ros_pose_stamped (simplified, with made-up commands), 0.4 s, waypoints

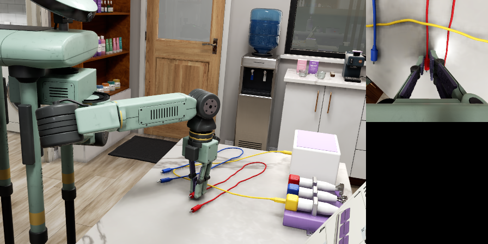R 579 -171 886, 0 1 -100, 82 -57 0, 11. Base. Camera 563 -1157 1375, -3 96 -29, 100 5 5
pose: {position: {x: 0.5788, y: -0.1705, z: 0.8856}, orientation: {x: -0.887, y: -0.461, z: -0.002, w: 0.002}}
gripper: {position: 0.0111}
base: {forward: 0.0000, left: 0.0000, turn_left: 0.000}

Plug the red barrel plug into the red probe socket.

pose: {position: {x: 0.5971, y: -0.1641, z: 0.9300}, orientation: {x: -0.801, y: -0.598, z: -0.003, w: 0.002}}
gripper: {position: 0.0003}
